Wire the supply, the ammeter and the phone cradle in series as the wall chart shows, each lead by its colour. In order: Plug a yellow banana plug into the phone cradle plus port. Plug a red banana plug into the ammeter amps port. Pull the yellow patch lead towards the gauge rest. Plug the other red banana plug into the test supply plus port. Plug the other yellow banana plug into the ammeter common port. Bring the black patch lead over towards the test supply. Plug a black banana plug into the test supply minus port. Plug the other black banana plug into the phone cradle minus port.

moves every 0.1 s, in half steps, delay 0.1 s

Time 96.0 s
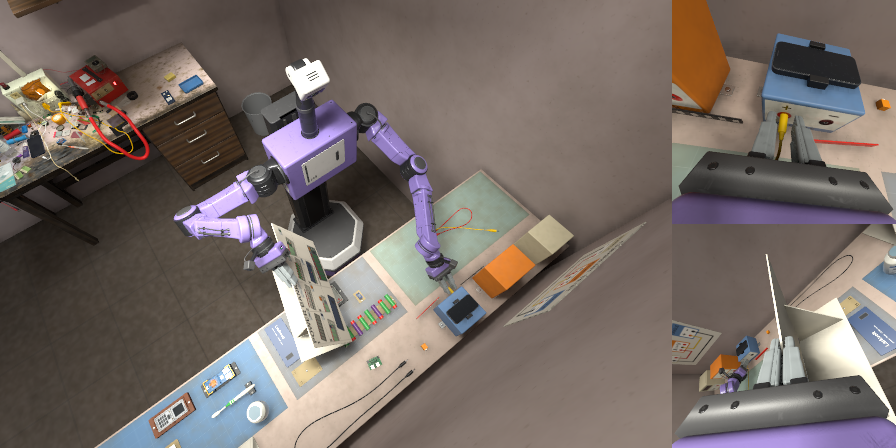C564 R455744317555558440418550473007e357754379 L598827332547561436419500441023e566785450

hold
L502496501
L496480507
L491456513
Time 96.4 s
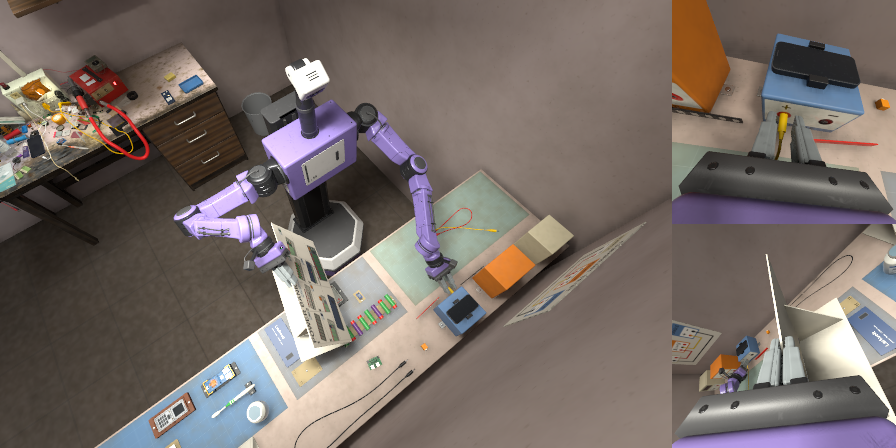C564 R455744317555558440418550473007e357754379 L598827332547561436419500441023e566785450

L485430523
L478410533e537476534
L475400546500506500500
L475400553500514500500
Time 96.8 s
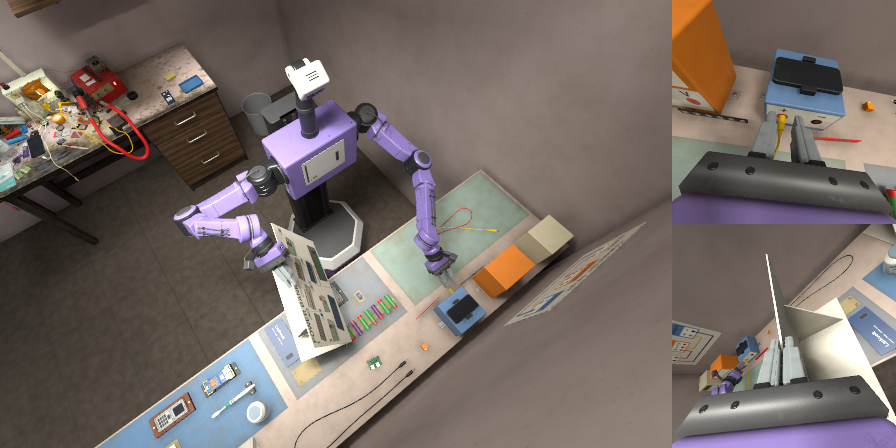C564 R455744317555558440418550473007e357754379 L596818335547561436419500441023e570782454

L484428557500528500500
L494460553499538502500
L505488551499546502500
L507500548499550502500
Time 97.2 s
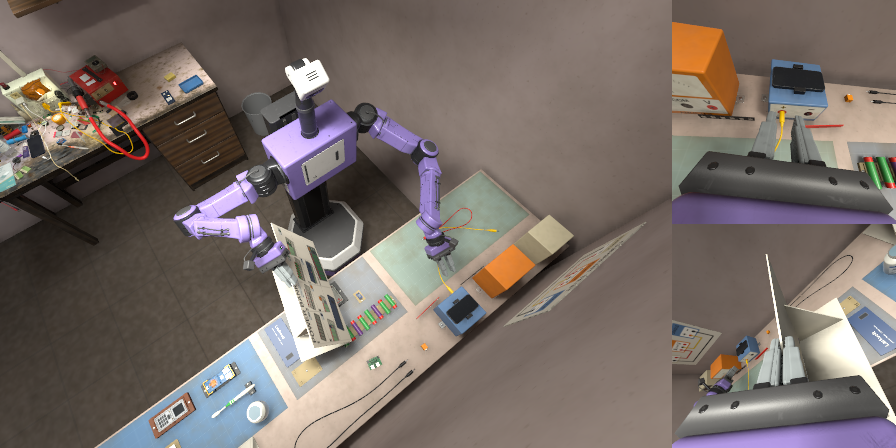C564 R455744318555558440418550473007e357754379 L593805344537561430412500453023e578779465

L508502549499550502500
L506504549499550502500
L507502550499550502500
L507504550500550500500e513498557
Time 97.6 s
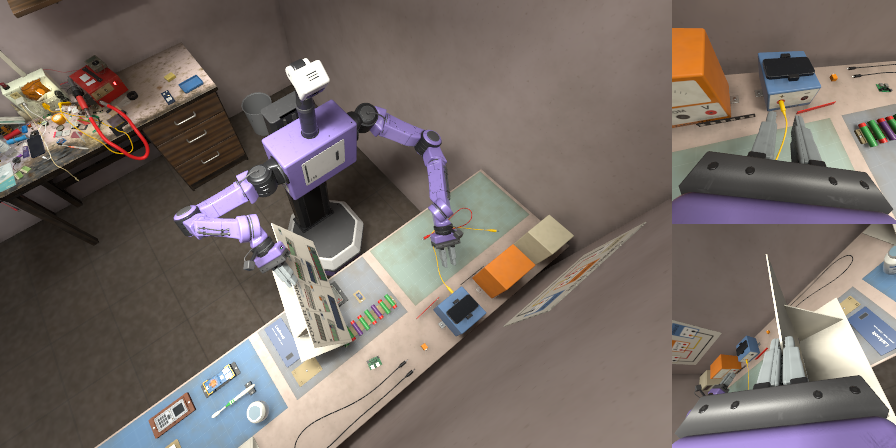C564 R455744317555558440418550473007e357754379 L594806352516561423402499479023e582779477

L507504550498550499500
L507504550497550501500
L509502552497550501500
L508502553499550502500
